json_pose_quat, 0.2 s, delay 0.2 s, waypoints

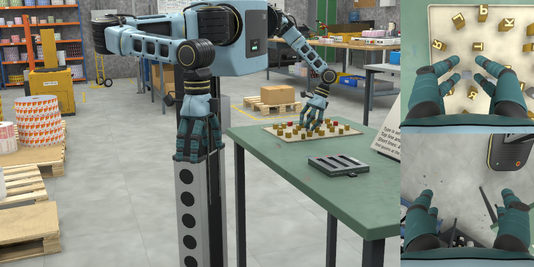R 150 -480 1071, 0 0 -100, 0 100 0, 112, tips 19 -66 131, 19 66 131, -19 66 131, -19 -66 131. L 157 485 906, -32 -29 -90, -67 74 0, 25, tips 19 21 131, 19 -21 131, -19 -21 131, -19 21 131. Base. Camera 627 -1361 1369, -46 85 -25, 88 46 -4
{"right": {"position": [0.150, -0.480, 1.071], "rotation": [0.001, 0.000, -1.000, 0.000], "gripper": 0.112, "thumb": [0.019, -0.066, 0.131], "index": [0.019, 0.066, 0.131], "middle": [-0.019, 0.066, 0.131], "ring": [-0.019, -0.066, 0.131]}, "left": {"position": [0.157, 0.485, 0.906], "rotation": [0.205, 0.352, -0.910, 0.079], "gripper": 0.025, "thumb": [0.019, 0.021, 0.131], "index": [0.019, -0.021, 0.131], "middle": [-0.019, -0.021, 0.131], "ring": [-0.019, 0.021, 0.131]}, "base": [0.000, 0.000, 0.000]}

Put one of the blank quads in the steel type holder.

{"right": {"position": [0.150, -0.481, 1.071]}, "left": {"position": [0.157, 0.484, 0.893], "rotation": [0.203, 0.353, -0.910, 0.080], "gripper": 0.026}, "base": [-0.001, 0.000, 0.000]}
